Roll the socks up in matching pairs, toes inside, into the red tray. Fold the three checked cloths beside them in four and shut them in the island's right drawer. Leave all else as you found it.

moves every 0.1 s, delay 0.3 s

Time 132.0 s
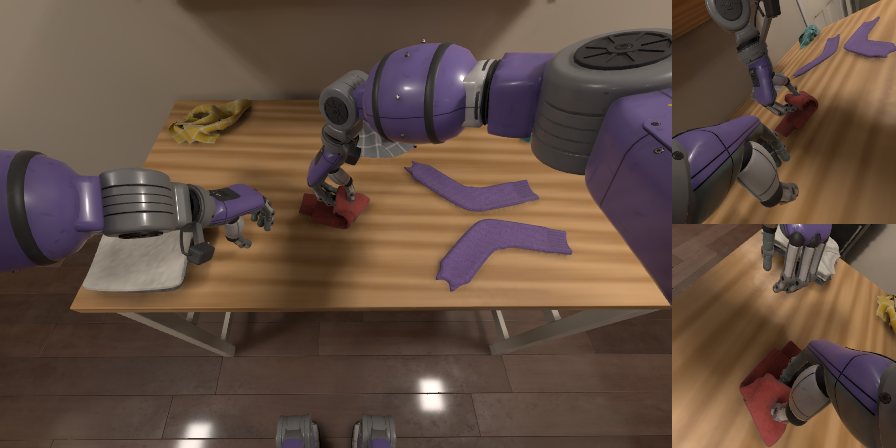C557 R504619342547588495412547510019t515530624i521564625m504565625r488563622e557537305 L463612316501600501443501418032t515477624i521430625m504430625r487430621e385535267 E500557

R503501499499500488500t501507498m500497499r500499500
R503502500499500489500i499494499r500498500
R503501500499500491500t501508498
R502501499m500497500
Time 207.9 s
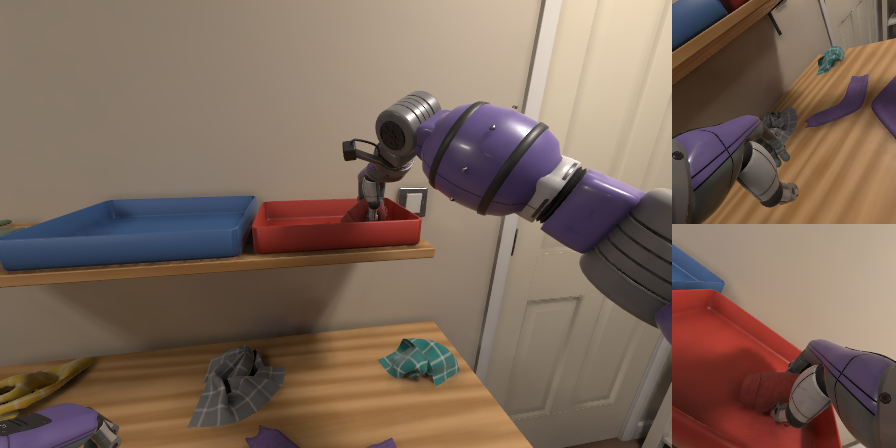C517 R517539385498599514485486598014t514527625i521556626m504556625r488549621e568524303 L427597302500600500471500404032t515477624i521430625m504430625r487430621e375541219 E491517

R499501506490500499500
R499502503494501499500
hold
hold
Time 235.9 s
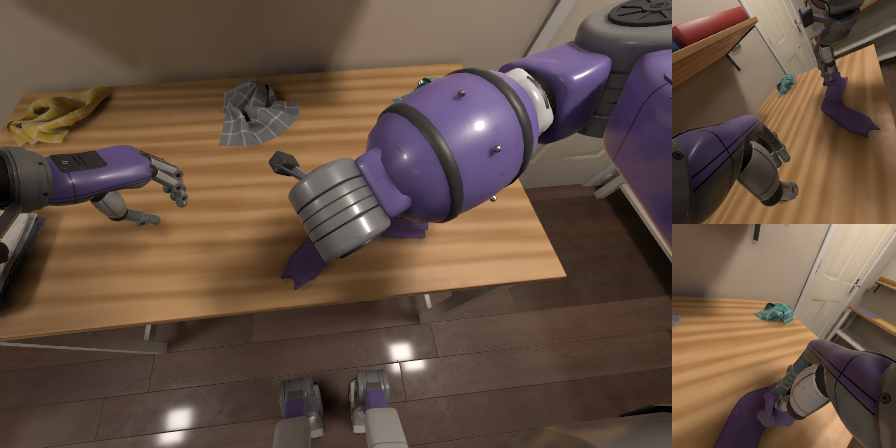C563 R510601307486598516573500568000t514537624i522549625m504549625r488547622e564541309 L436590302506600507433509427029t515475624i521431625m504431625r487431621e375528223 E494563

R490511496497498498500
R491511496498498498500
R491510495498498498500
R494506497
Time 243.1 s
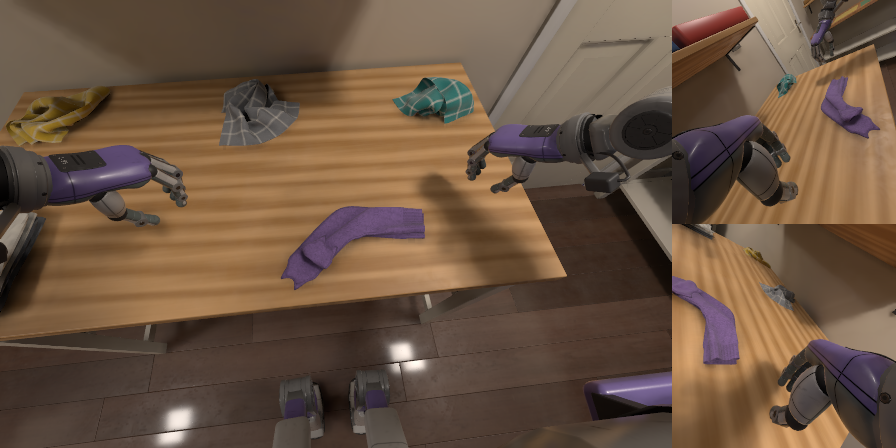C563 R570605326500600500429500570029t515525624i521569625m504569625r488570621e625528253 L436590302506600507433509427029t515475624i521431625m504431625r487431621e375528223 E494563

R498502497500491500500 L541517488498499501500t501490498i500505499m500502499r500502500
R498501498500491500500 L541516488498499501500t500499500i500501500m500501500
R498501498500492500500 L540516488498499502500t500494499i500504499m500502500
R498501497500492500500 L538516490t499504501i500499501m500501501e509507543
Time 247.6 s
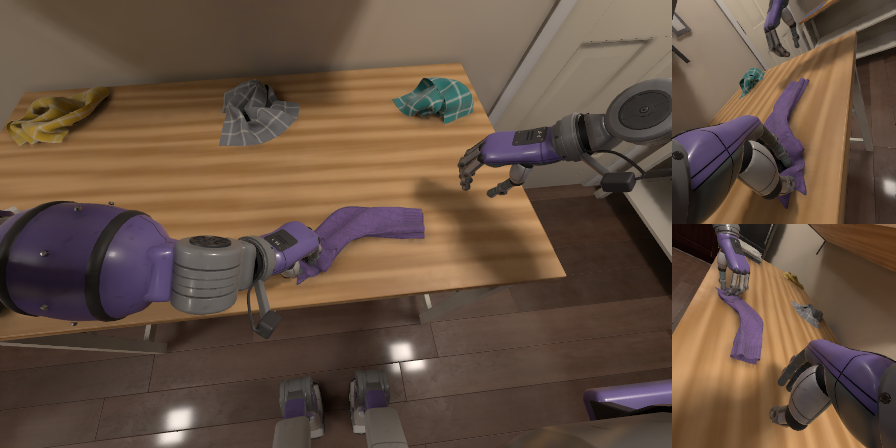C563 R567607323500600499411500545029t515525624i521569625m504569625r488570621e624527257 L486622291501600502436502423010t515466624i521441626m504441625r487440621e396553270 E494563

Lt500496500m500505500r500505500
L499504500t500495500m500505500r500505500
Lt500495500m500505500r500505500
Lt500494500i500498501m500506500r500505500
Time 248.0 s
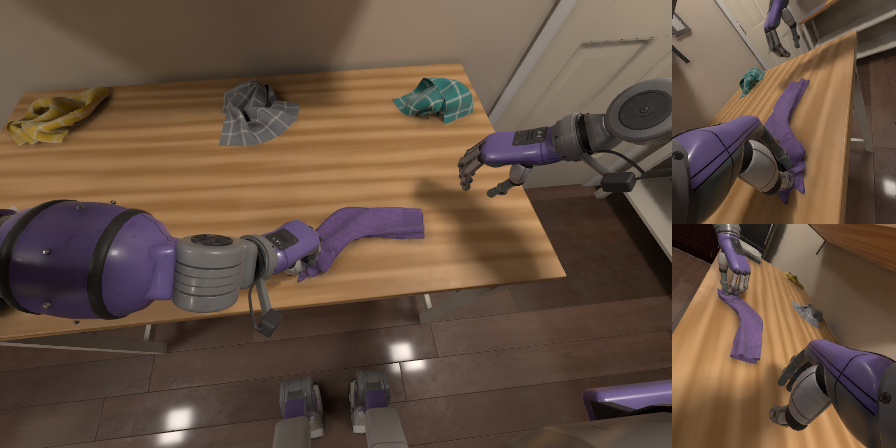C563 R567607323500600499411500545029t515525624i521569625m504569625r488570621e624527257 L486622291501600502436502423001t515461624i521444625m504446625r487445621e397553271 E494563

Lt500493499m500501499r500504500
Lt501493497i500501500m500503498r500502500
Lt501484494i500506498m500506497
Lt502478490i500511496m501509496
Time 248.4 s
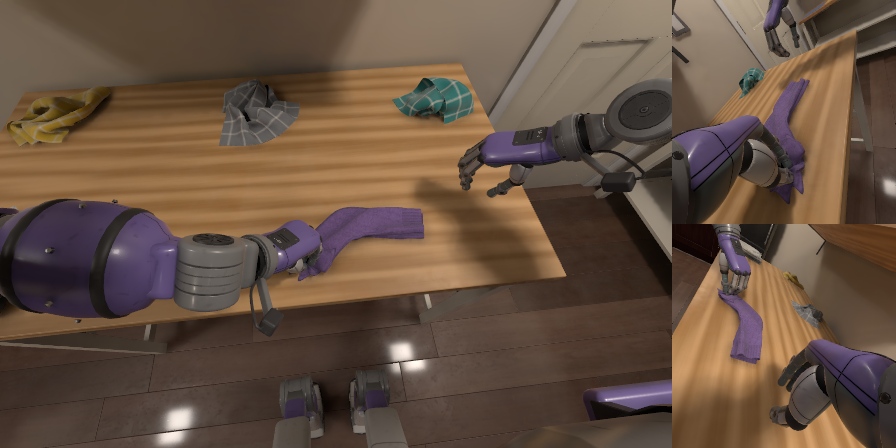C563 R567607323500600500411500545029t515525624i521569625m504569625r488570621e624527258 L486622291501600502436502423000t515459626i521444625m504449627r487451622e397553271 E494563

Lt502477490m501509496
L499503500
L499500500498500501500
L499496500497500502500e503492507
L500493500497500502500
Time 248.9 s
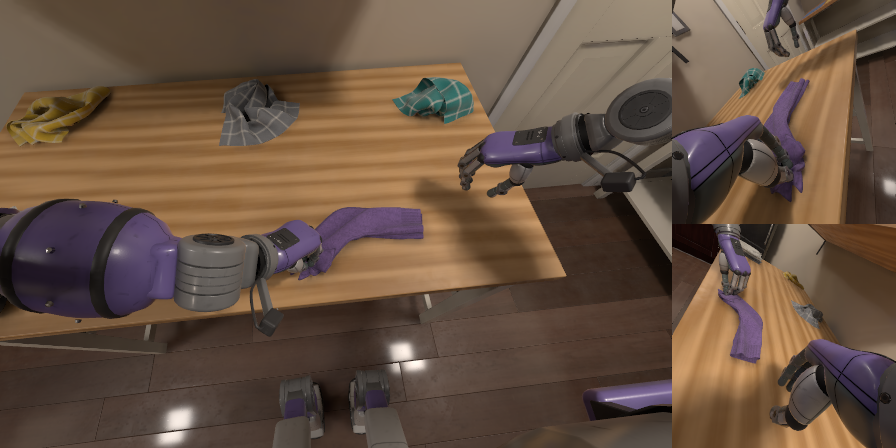C563 R567607323500600499411500545029t515525624i521569625m504569625r488570621e624527257 L486622291501600502436502423000t515457625i521445625m504449626r487452622e397553271 E494563

L501491501498500502500
L502490503497500503500
L503490504495500504500
L504490505494500505500
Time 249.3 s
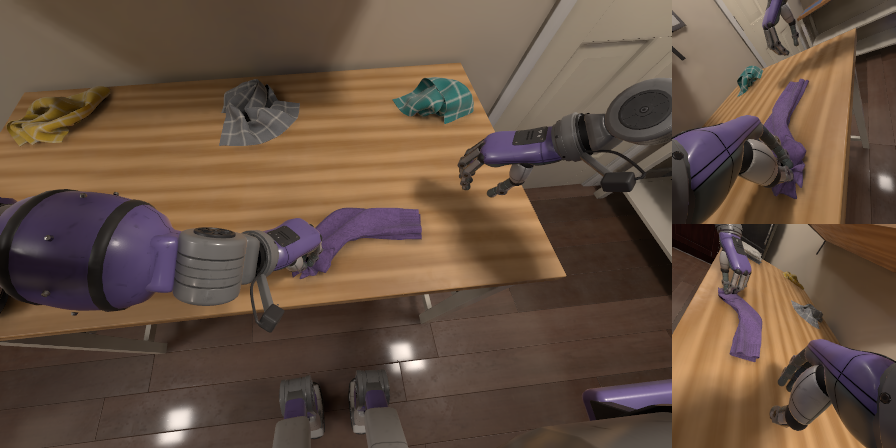C563 R567607323500600499411500545029t515525624i521569625m504569625r488570621e624527257 L486620291499600498436498423000t515457625i522445625m504449626r487452622e398551274 E494563

L504491505495500505500
L502494503497500503500
hold
hold
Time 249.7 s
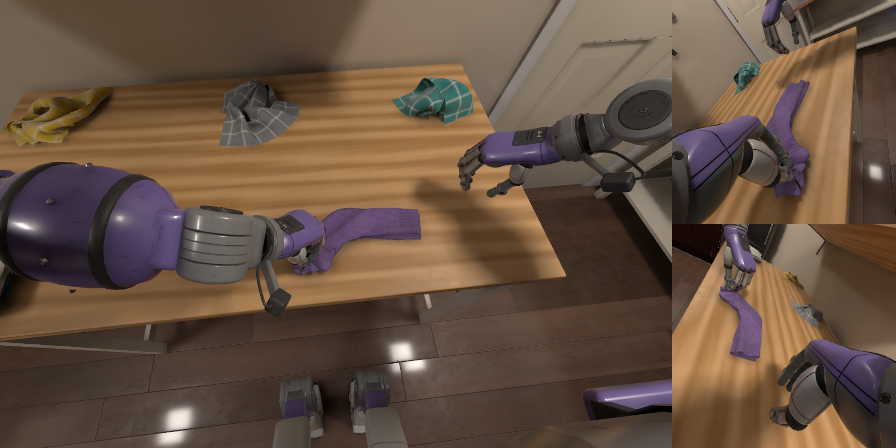C563 R567607323500600499411500545029t515525624i521569625m504569625r488570621e624527257 L487616292493599492436489424000t515457625i522445625m504449626r487452622e402546279 E494563

hold
L503497503496500503500
L505494506493500506500
L506492508492500507500
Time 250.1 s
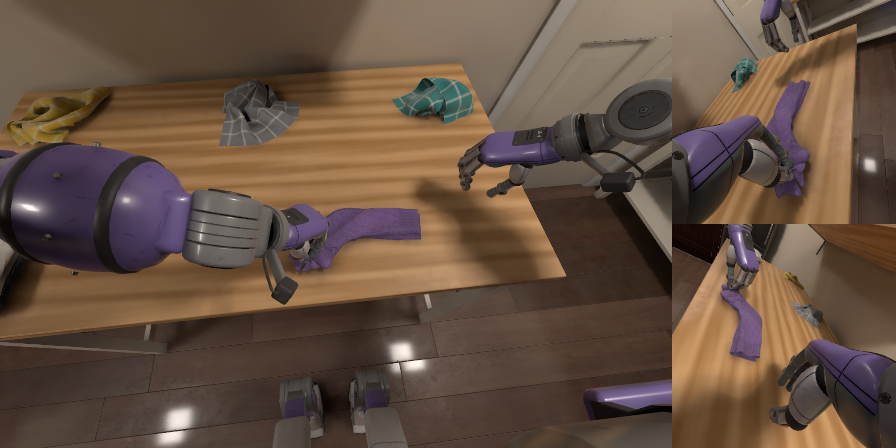C563 R567607323500600499411500545029t515525624i521569625m504569625r488570621e624527258 L488615293491599490436487424000t515457625i522445625m504449626r487452622e402546280 E494563

L506492507491500507500
L506493506491500508500e520485518
L506493507492500508500e521485517
L506494508492500507500
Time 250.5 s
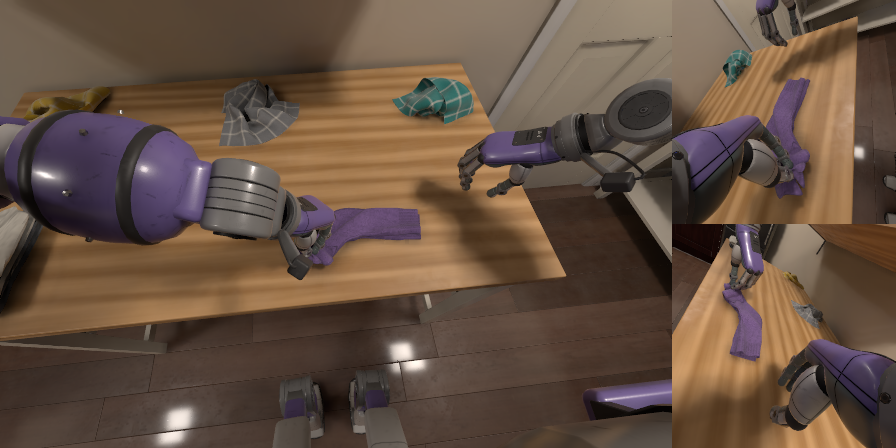C563 R567607323500600499411500545029t515525624i521569625m504569625r488570621e624527258 L489612295482596479438472426000t515457625i522445625m504450626r487452622e409541287 E494563

L507496508493500505500
L507497508494500505500
L506498507494500506500
L506498508494500506500
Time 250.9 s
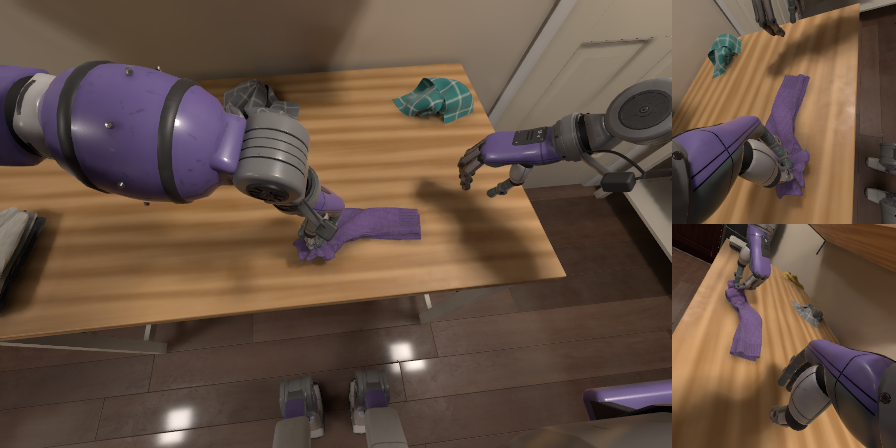C563 R567607323500600499411500545029t515525624i521569625m504569625r488570621e624527257 L492609298473591468442458430000t515457625i522445625m504450626r487452622e417536293 E494563

L507498508494500505500
L507497508494500505500
L506497507494500505500
L504498505496500503500
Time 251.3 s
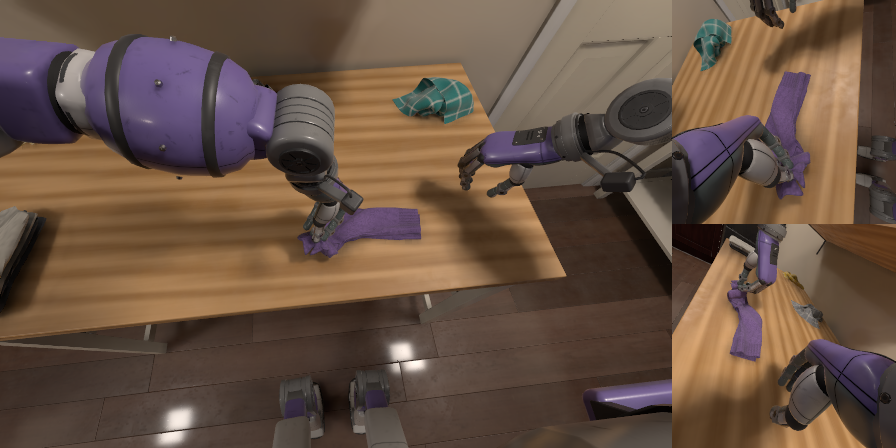C563 R567607323500600499411500545029t515525624i521569625m504569625r488570621e624527257 L494608300466585460445448435000t515457625i522445625m504450626r487452622e424535296 E494563

hold
hold
hold
L503502503499500501500
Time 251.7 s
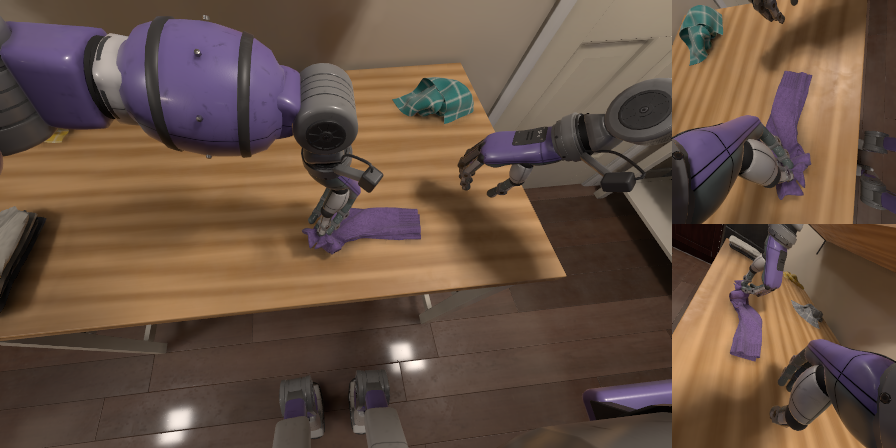C563 R567607323500600499411500545029t515525624i521569625m504569625r488570621e624527257 L495607302462581455448441438000t515457625i522445625m504450626r487452622e428535298 E494563

L505503506497501503500
L506504507496502504500
L506504507496502503500
L507504507497502503500
L507503507497502503500
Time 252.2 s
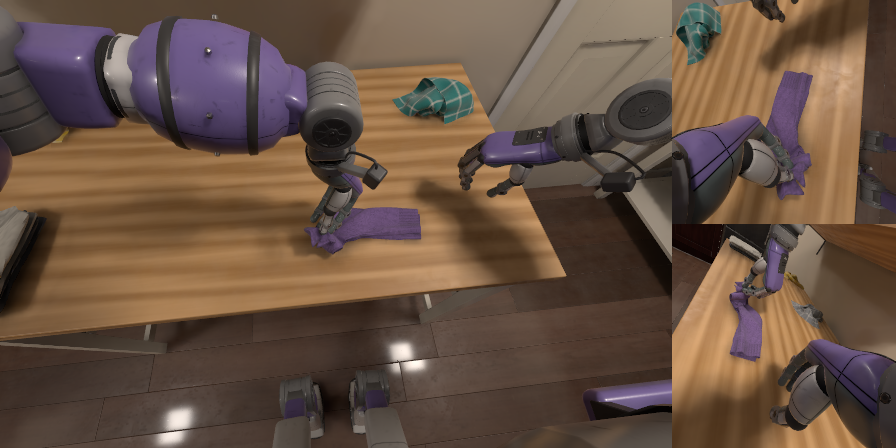C563 R567607323500600499411500545029t515525624i521569625m504569625r488570621e624527257 L497608304460579453449438440000t515457625i522445625m504450626r487452622e433535299 E494563

L506503507497502503500
L505503507497501503500
L504502504498501502500
hold
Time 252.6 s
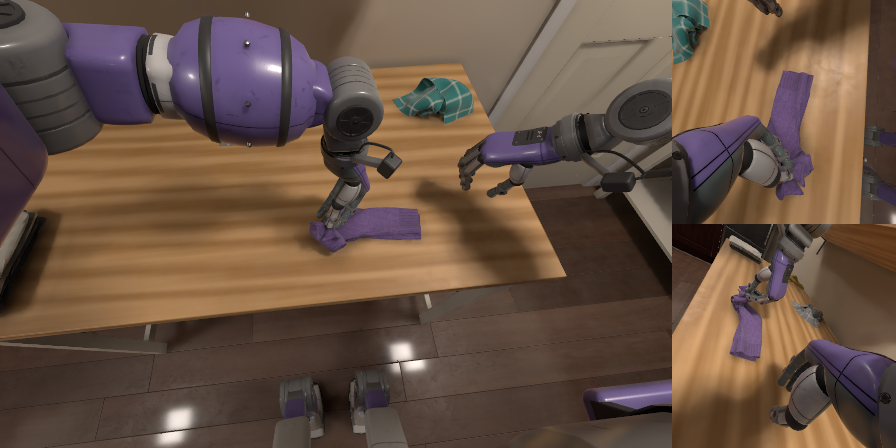C563 R567607323500600499411500545029t515525624i521569625m504569625r488570621e624527257 L499609307455574451450433445000t515457625i522445625m504450626r487452622e439537300 E494563

hold
hold
L502502502500501499500
L504504504501503499500
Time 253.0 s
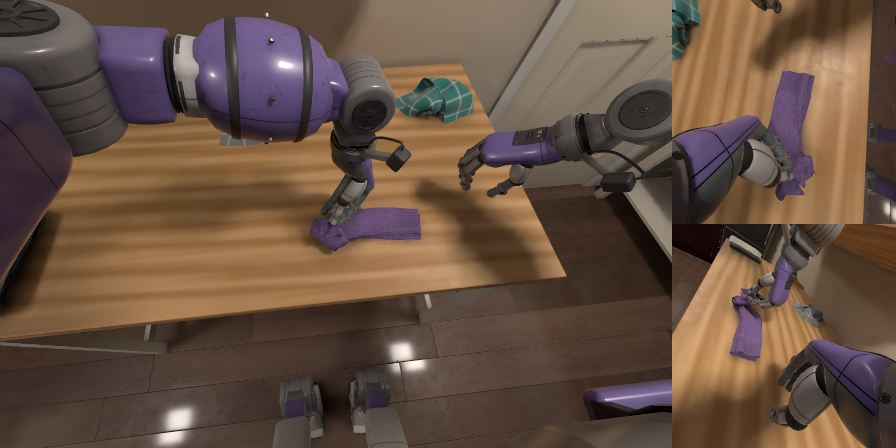C563 R567607323500600499411500545029t515525624i521569625m504569625r488570621e624527257 L500610308452572450451431447000t515457625i522445625m504450626r487452622e441537301 E494563

L505505505501505499500
L506505505501505499500
L506505504501505499500e507500501
L505505504501504499500e506499501
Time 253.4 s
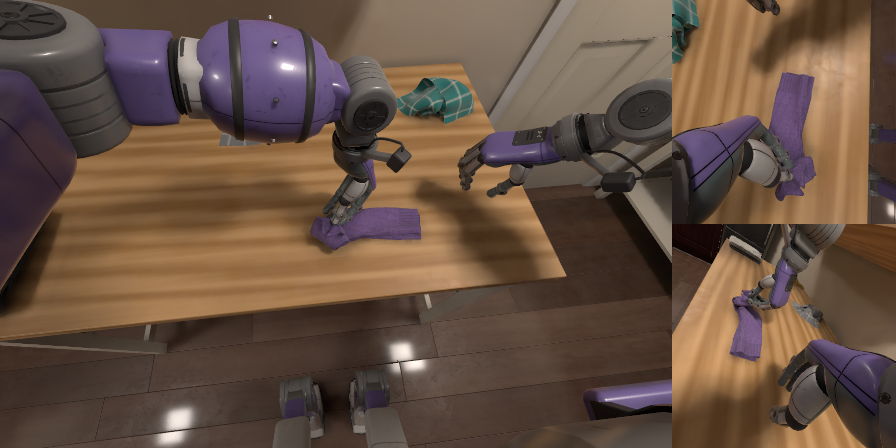C563 R567607323500600499411500545029t515525624i521569625m504569625r488570621e624527257 L502611309451573452448432448000t515457625i522445625m504450626r487452622e443538301 E494563

L504506503502504498500
L503506502502504498500
L503507501502504498500
L503507501502503497500
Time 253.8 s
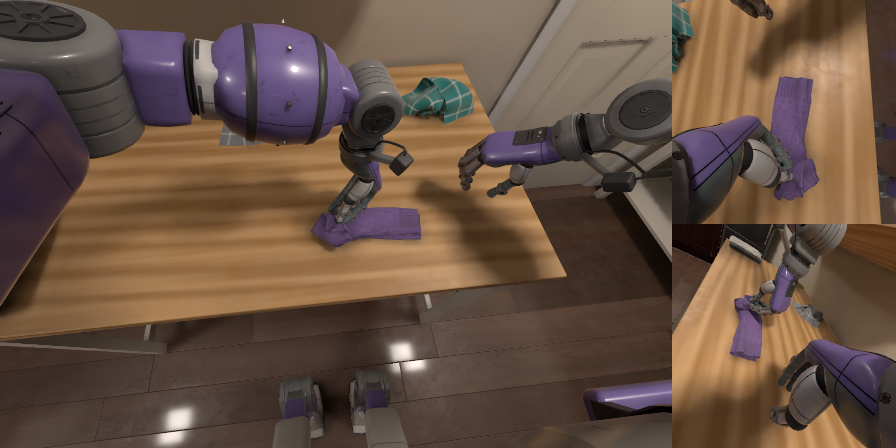C563 R567607323500600499411500545029t515525624i521569625m504569625r488570621e624527257 L504613311450575456444433451000t515457625i522445625m504450626r487452622e445538301 E494563

L503507501502503497500
L502506501502504497500
L503506501502504498500
L503506501502503498500
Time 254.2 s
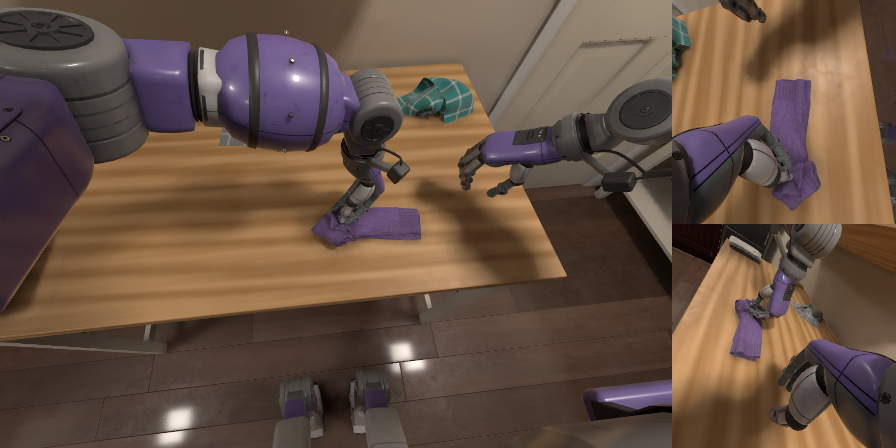C563 R567607323500600499411500545029t515525624i521569625m504569625r488570621e624527257 L505616312451578461439437452000t515457625i522445625m504450626r487452622e445540301 E494563

L502504500
L500502500
hold
hold
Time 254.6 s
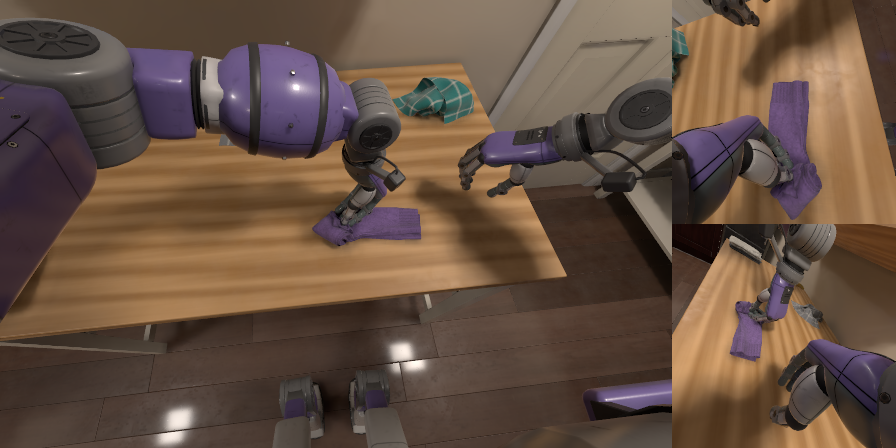C563 R567607323500600499411500545029t515525624i521569625m504569625r488570621e624527257 L506619312451580465435440453000t515457625i522445625m504450626r487452622e445541300 E494563

L501499501
L503498502t502485494i499506497m501503497r500497500
L505497503501501498500t501500498i499500499m500495499r500492500
L504498503502501497500t500510500i499495501m500490500r500488500
L502498502t500511500i500495501m500491500r500489500
Lt500510501i500495501
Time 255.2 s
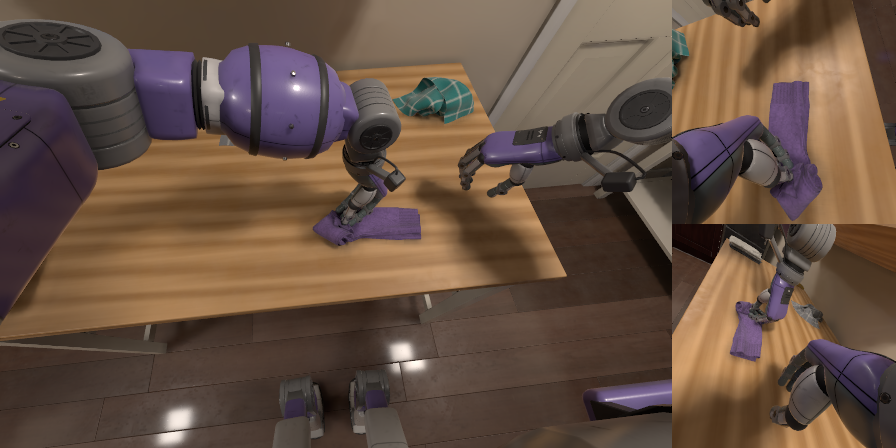C563 R567607323500600499411500545029t515525624i521569625m504569625r488570621e624527257 L507618313451580465435440453000t515456624i522444625m504448626r487451621e446541301 E494563

Lt500504500i500498500
Lt500501500
hold
hold
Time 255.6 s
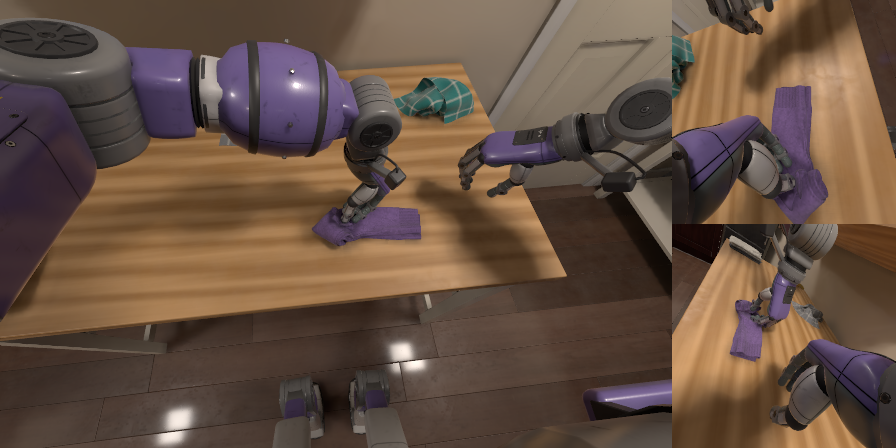C563 R567607323500600499411500545029t515525624i521569625m504569625r488570621e624527257 L508618314453582467433442453014t515468624i521439626m504439625r487439621e445541301 E494563

L503499502501500498500
L505497503503500496500
L506497504503500495500
L506496505503500495500
L506497505503500496500
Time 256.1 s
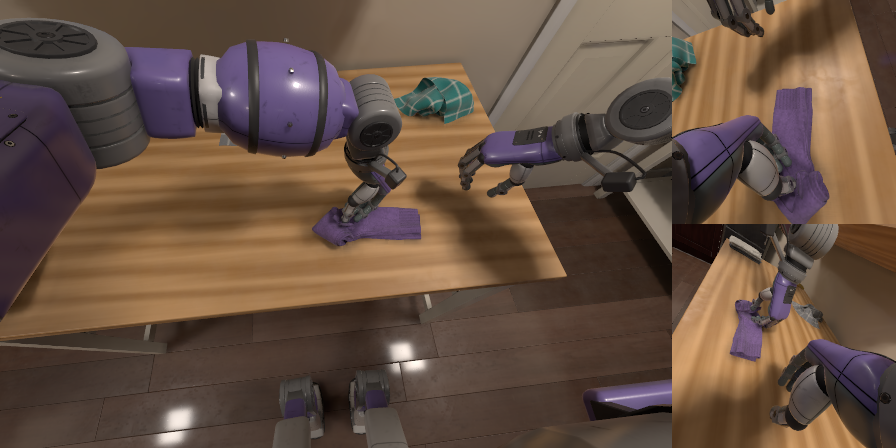C563 R567607323500600499411500545029t515525624i521569625m504569625r488570621e624527257 L509617314455583468432445452014t515468624i521439625m504439625r487438621e444541300 E494563

L505496504504500496500
L502493502505500493500
L498489499507500490500
L496488497508500489500e472494495
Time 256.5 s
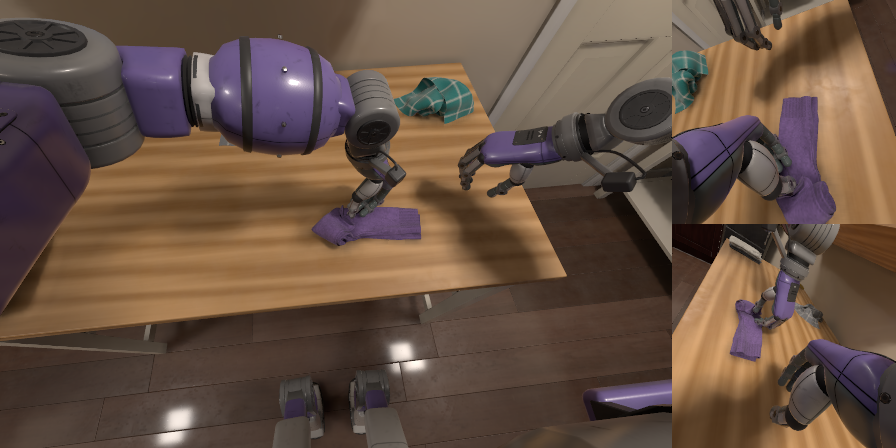C563 R567607323500600499411500545029t515525624i521569625m504569625r488570621e624527257 L512616316461588472429452449014t515468624i521439625m504439625r487438621e443541300 E494563

L496487497508500488500e472494494
L496488497508500488500
L496489497508500489500
L495488496507500489500
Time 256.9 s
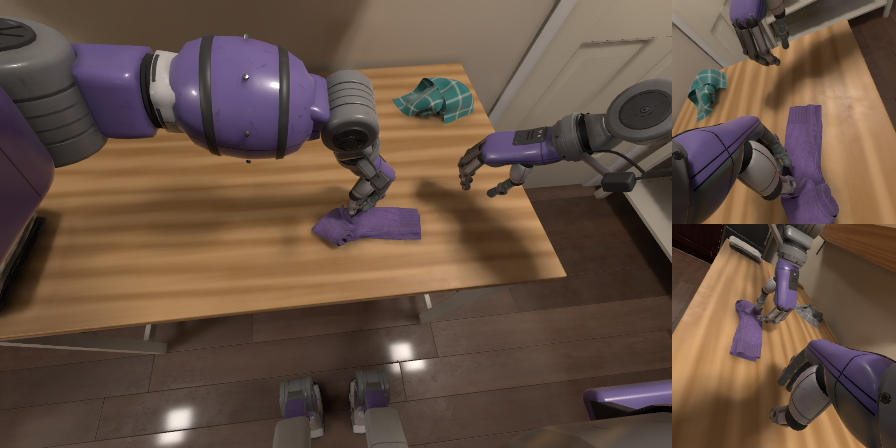C563 R567607323500600500411500545029t515525624i521569625m504569625r488570621e624527258 L511612316475595483423469445014t515468624i521439625m504439625r487438621e433539299 E494563

L494488496507500489500
L488492492508501488500
L482496487509502488500
L477499483508502487500
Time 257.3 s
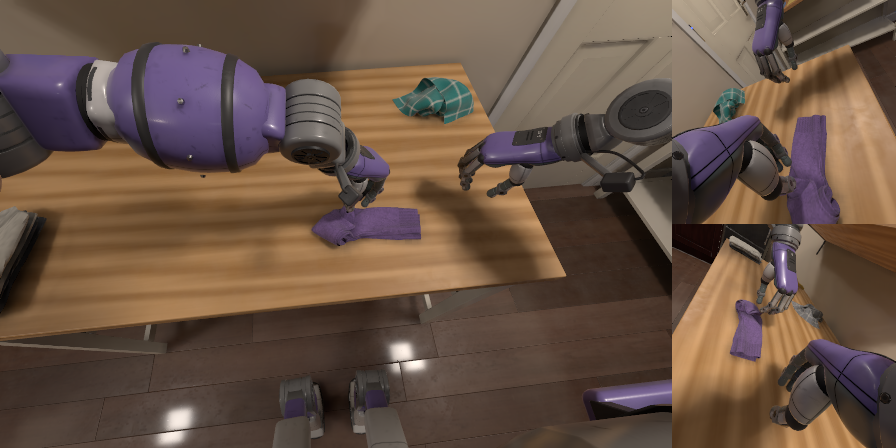C563 R567607323500600499411500545029t515525624i521569625m504569625r488570621e624527257 L510607315491599494419489442014t515468624i521439625m504439625r487438621e421540294 E494563

L477499483508502488500
L484500489505501492500
L494500495502501497500
hold
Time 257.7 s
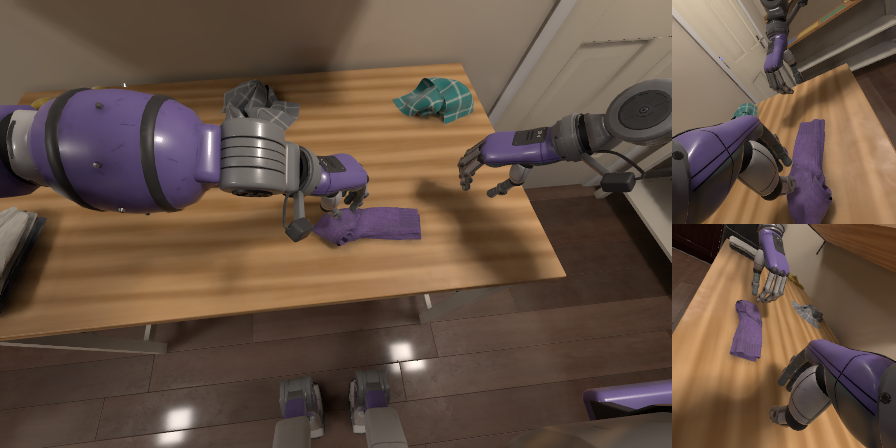C563 R567607323500600499411500545029t515525624i521569625m504569625r488570621e624527257 L502605309509599506417511444014t515468624i521439625m504438625r487438621e404545282 E494563

hold
L500503500500497500500t500502500i500498500m500498500r500498500
L499505500500493500500t500508500i500492500m500492500r500492500
L499506499500492499500t500513500i500487500m500487500r500490500
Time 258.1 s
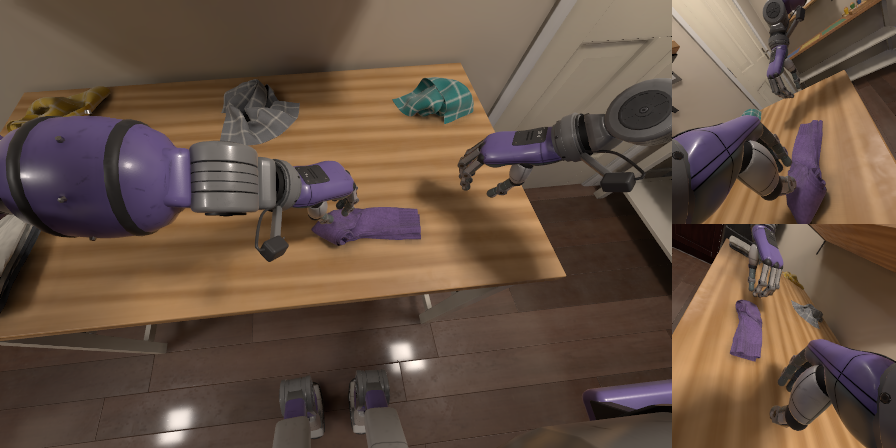C563 R567607323500600499411500545029t515525624i521569625m504569625r488570621e624527257 L501605308511599508417514445014t515468624i521439625m504438625r487438621e402546279 E494563

L500505499500492499500t500516500i500484500m500485500r501489500
L500505499501492500500t500517500i500483500m500484500r501487501e502509498
L500505499501492500500m500488500r500487500
L499505499501493500500r500490500
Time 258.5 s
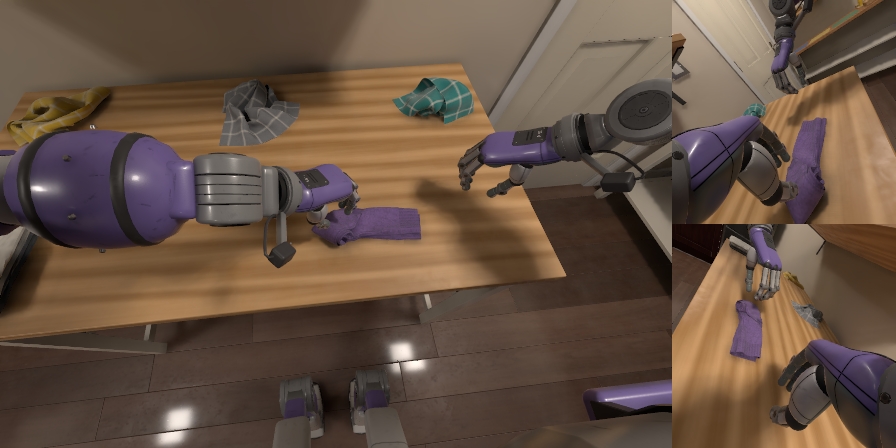C563 R567607323500600499411500545029t515525624i521569625m504569625r488570621e624527258 L500607308511599509424515437040t515481624i521425625m504425625r487428622e402551278 E494563

L499505499500493499500m500498500
L500506499r500498500
L500509500500498500500
L500509500
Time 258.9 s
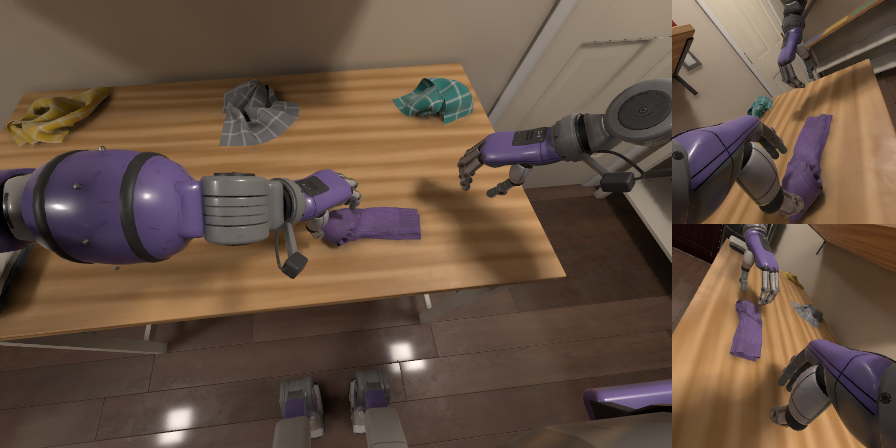C563 R567607323500600499411500545029t515525624i521569625m504569625r488570621e624527258 L500609308511599511431516429063t515492624i521414625m504414625r488414622e403555277 E494563

L500510500
L500509500
L500509500
L500509500
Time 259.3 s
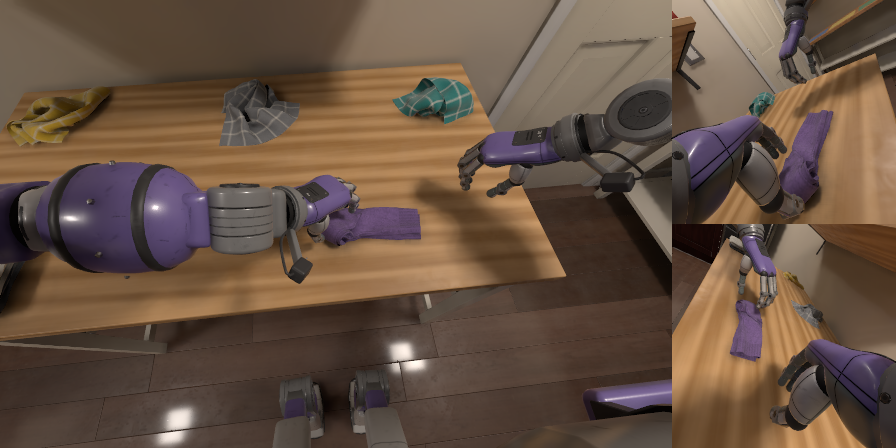C563 R567607323500600499411500545029t515525624i521569625m504569625r488570621e624527258 L500613308510599511432516428063t515492624i521414625m504414625r488414622e404558276 E494563

L500509500
L500509500
L500508500
L500509500
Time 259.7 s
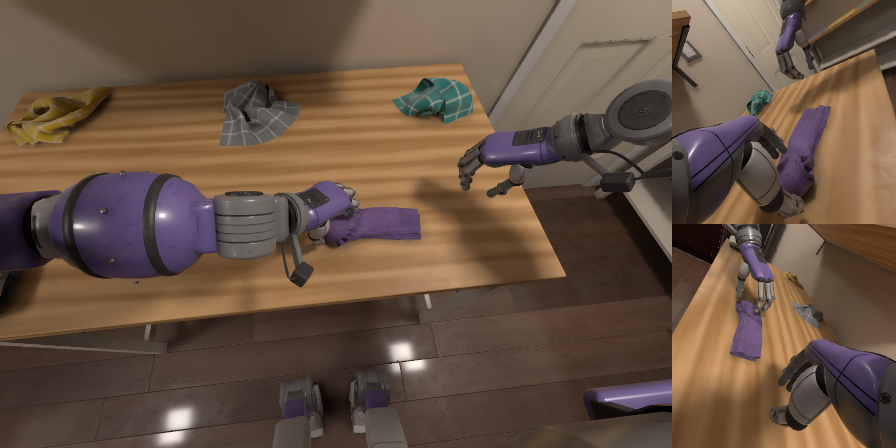C563 R567607323500600499411500545029t515525624i521569625m504569625r488570621e624527258 L500617308510599511432516428063t515492624i521414625m504414625r488414622e404560275 E494563

L500508500
L500505500
hold
hold
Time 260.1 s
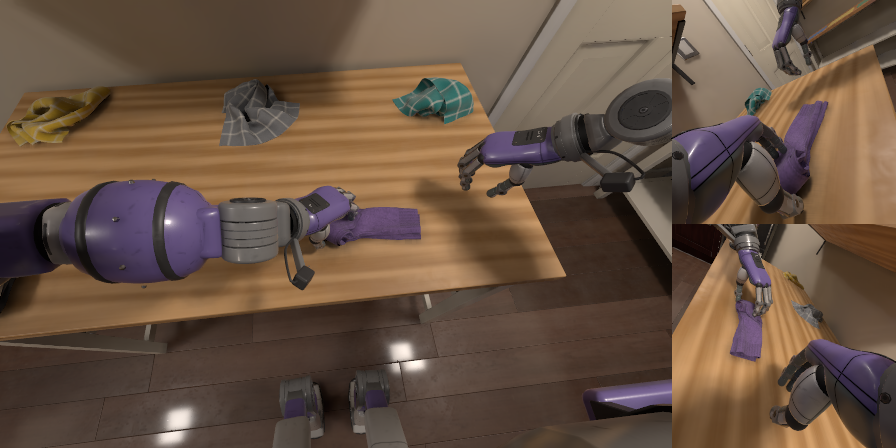C563 R567607323500600499411500545029t515525624i521569625m504569625r488570621e624527258 L500620308510599511432516428063t515492624i521414625m504414625r488414622e405562274 E494563

Lt500497500i500503500m500503500r500503500
Lt500491500i500508500m500508500r500508500
L500501500501500499500t500488500i500512500m500512500r500512500
Lt500489500i500512500m500512500r500512500
L499500500502500499500t500490500i500512500m500512500r500512500
L499500500502500498500t500491500i500512500m500512500r500513500
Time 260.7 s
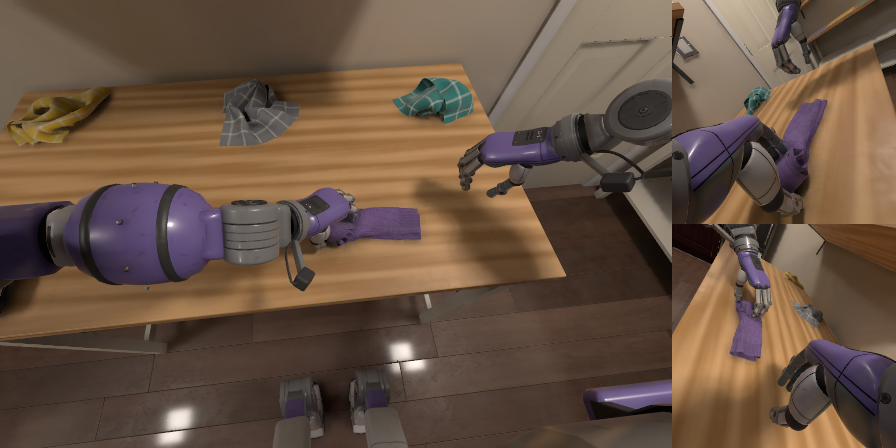C563 R567607323500600499411500545029t515525624i521569625m504569625r488570621e624527258 L500621308511599512432516428052t515487624i521420625m504420625r488419622e405562273 E494563

L499500499502500498500t500490500i500506500m500505500r500506500
L500500499502500498500t500491500i500506500m500506500r500505499
L500500499502500498500t500497499i500504499m500502499r500506500
L500501499502500498500t500494498i500508498m500505499r500508500
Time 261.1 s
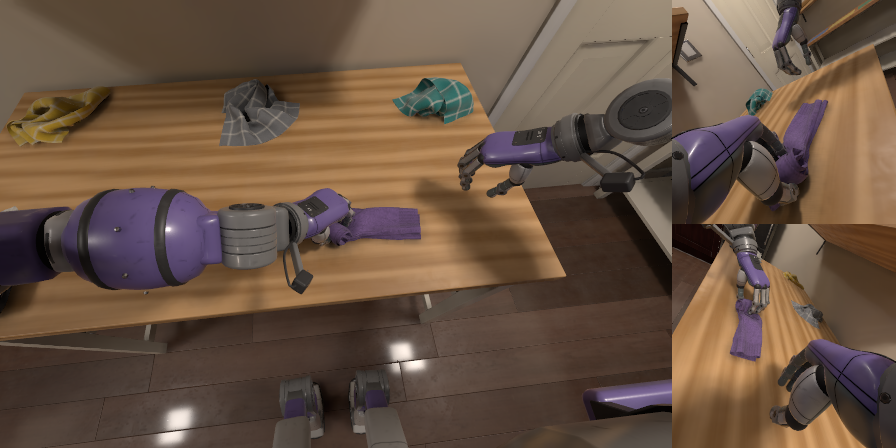C563 R567607323500600499411500545029t515525624i521569625m504569625r488570621e624527258 L500621308513598514433519429024t515474625i521435626m504435626r488436622e404563271 E494563

L499500500503500498500t501490497i500509498m500506499r500507500
L499500500503500497500
L499501499503500497500e496502494
L499501499504500496500m500502499r500502500
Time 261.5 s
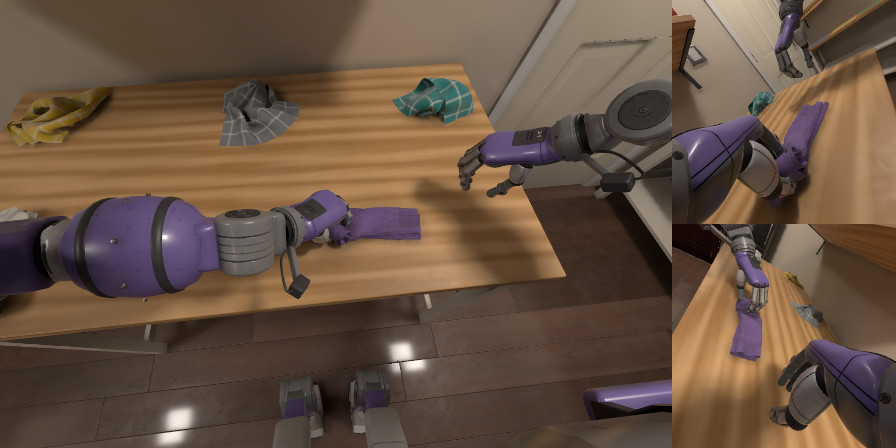C563 R567607323500600499411500545029t515525624i521569625m504569625r488570621e624527258 L500621308516597517433523429011t515467623i521441625m504440625r488443622e403565269 E494563

L499500499504500496500t500496499r500502500
L499500499504500495500t500498500i499503500m500501500
L500500500504500496500t500499500i500502500
Lt500499500r500501500
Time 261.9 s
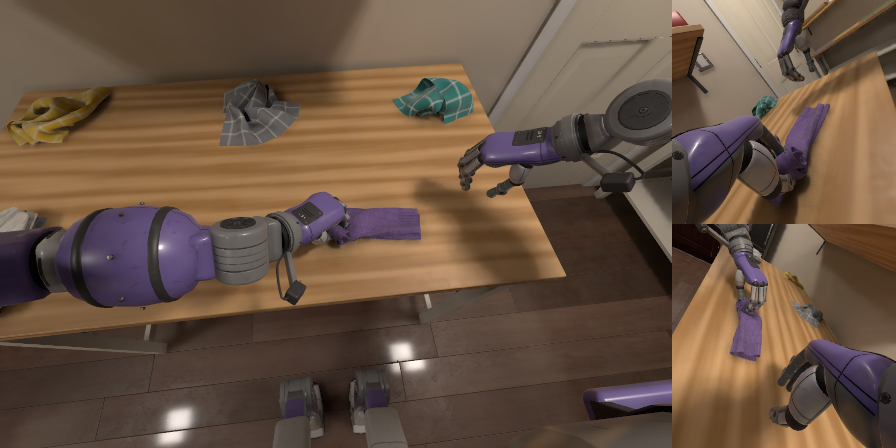C563 R567607323500600499411500545029t515525624i521569625m504569625r488570621e624527258 L500621307520595522434530431008t515465623i521443625m504443625r488446622e401566266 E494563

L501501500m500502500r500502500
Lt500499500
hold
hold
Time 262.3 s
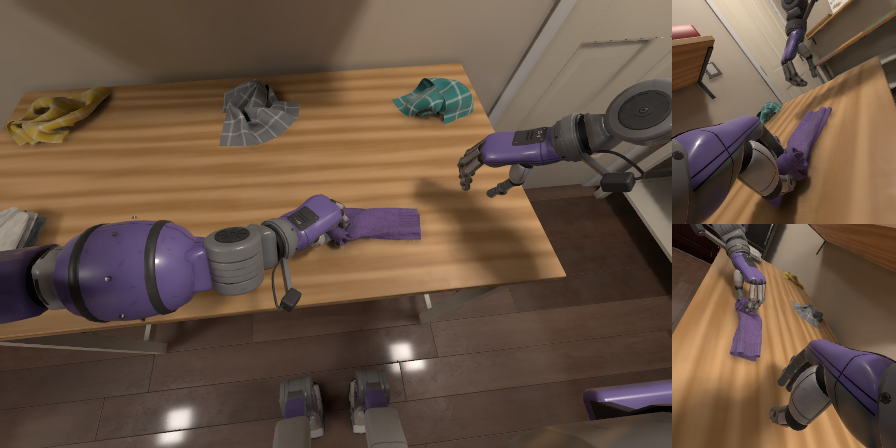C563 R567607323500600499411500545029t515525624i521569625m504569625r488570621e624527258 L500621308524593526436536432009t515467624i521443626m504443625r488448622e400568263 E494563

L501497501498502502500
L501493502496505504500t500499500
L502492502496506505500r500501500
L502492501495506505500
L502492500495506505500
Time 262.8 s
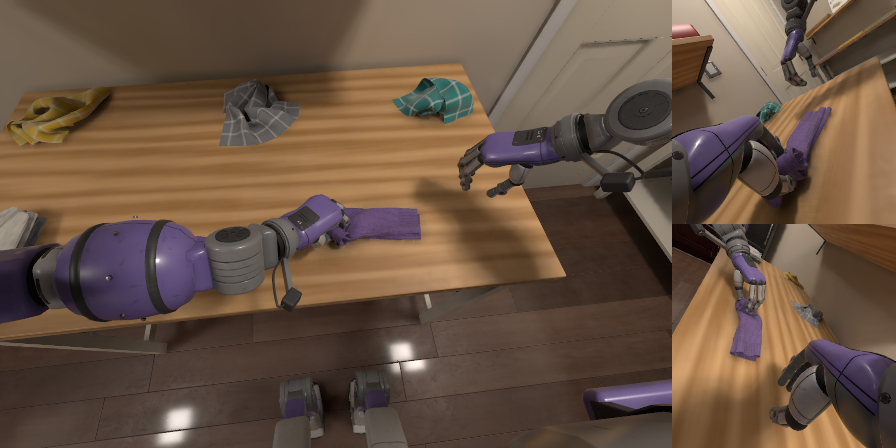C563 R567607323500600499411500545029t515525624i521569625m504569625r488570621e624527258 L500620308523594524434533433009t515468624i521443626m504444625r488449622e400565266 E494563

L501491501495505506500
L502493501494505508500
L503495502493506510500
L503497502492506511500
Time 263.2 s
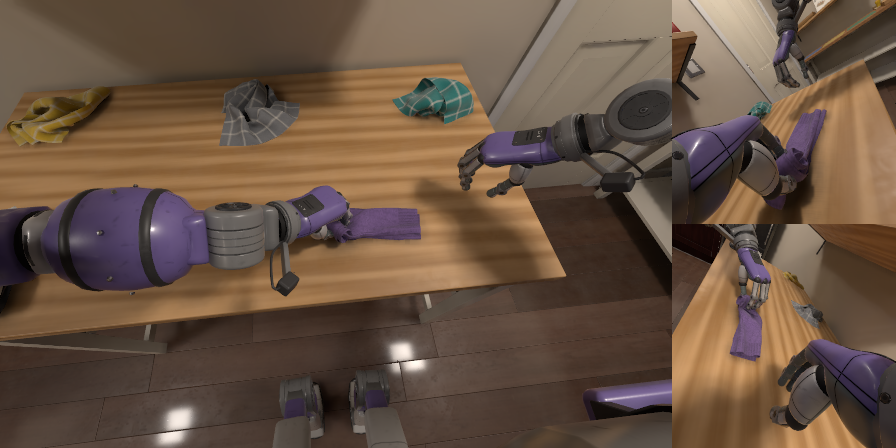C563 R567607323500600499411500545029t515525624i521569625m504569625r488570621e624527258 L501617308518597516426524437010t515468625i521443625m504444625r488449622e402558274 E494563

L502497501492506511500e518472526
L502497501493505511500
L503496502493505511500
L504496502493506511500
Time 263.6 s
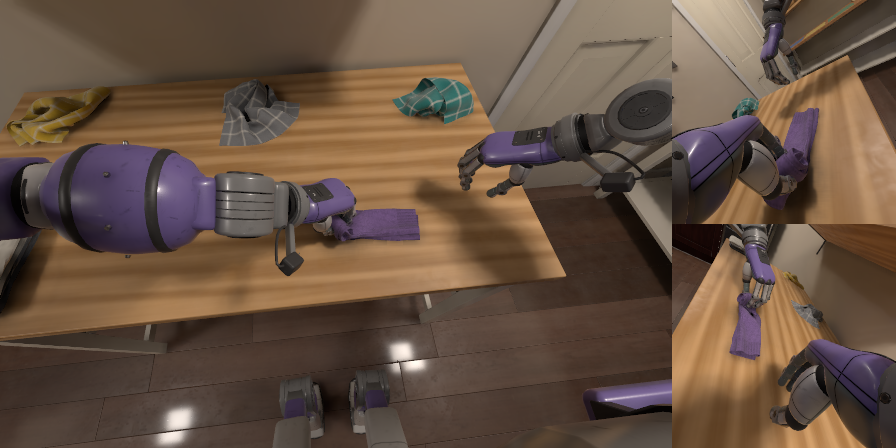C563 R567607323500600499411500545029t515525624i521569625m504569625r488570621e624527258 L501615308505600505419507442010t515468625i521443625m504444625r488449622e407547284 E494563

L504497502493506511500
L503498501492506511500
L503498501492505511500
L504498501494505511500
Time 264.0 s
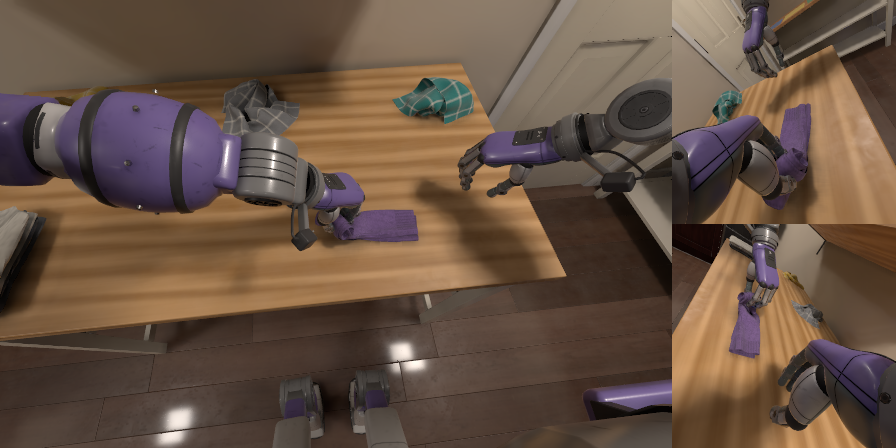C563 R567607323500600499411500545029t515525624i521569625m504569625r488570621e624527257 L502614308489599495415488449010t515468625i521443625m504444625r488449622e416538292 E494563

L504499501495505512500
L504501501495505512500
L504502501495504512500e527493509
L503502501495504512500e528493508
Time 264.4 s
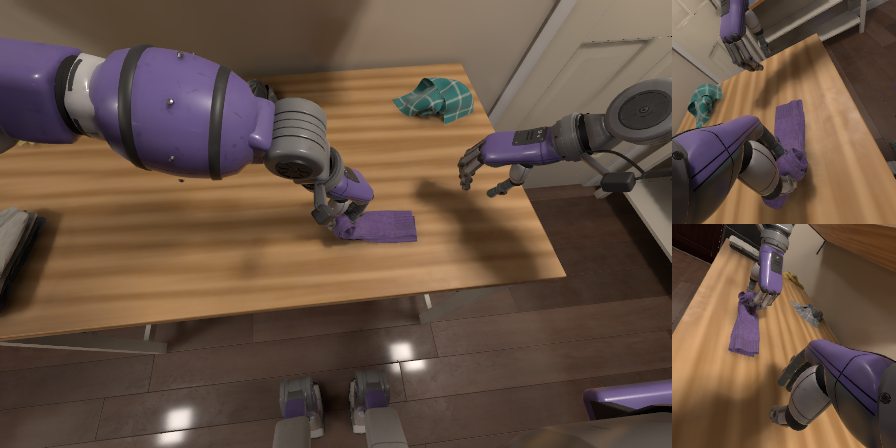C563 R567607323500600499411500545029t515525624i521569625m504569625r488570621e624527257 L502613308473595487415470457010t515468625i521443625m504444625r488449622e426533297 E494563

L503501501495505512500
L503502501495505512500
L504502501495505512500
L504502501495505512500
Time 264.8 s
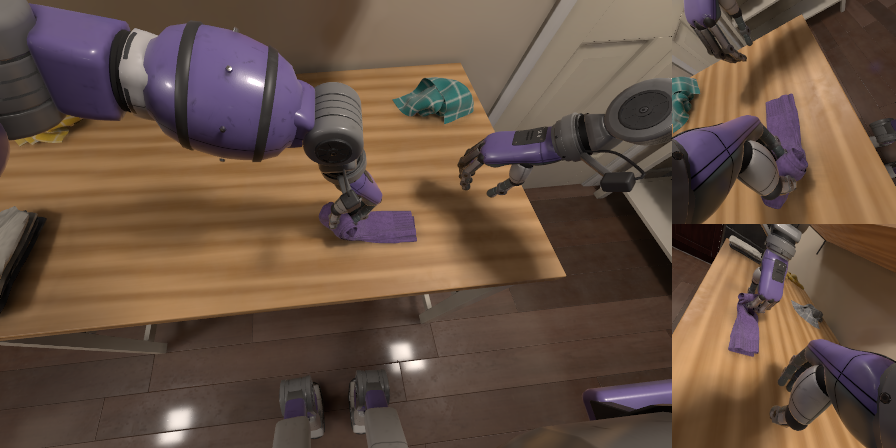C563 R567607323500600500411500545029t515525624i521569625m504569625r488570621e624527258 L503614309455588482419452466010t515468625i521443625m504444625r488449622e438531301 E494563

L503501500496504511500
L502501500498503507500
hold
hold
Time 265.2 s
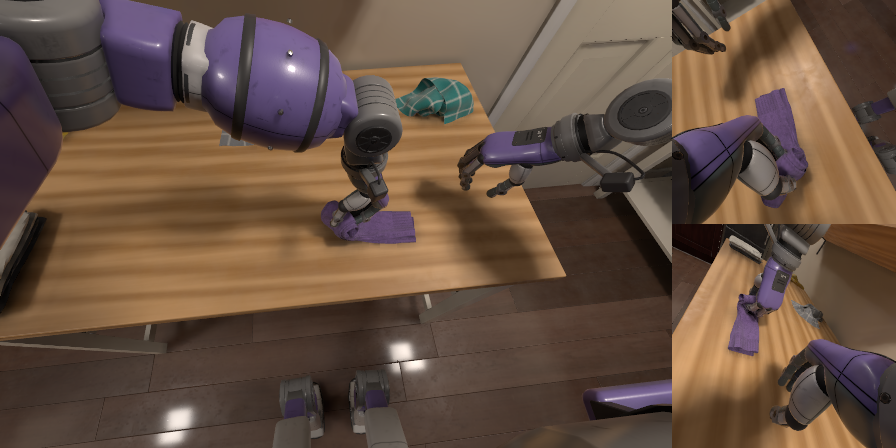C563 R567607323500600499411500545029t515525624i521569625m504569625r488570621e624527258 L504614309440577480427436475010t515468625i521443625m504444625r488449622e449531302 E494563

hold
L501502500500501501500
L503505500499503503500
L504507500499505504500
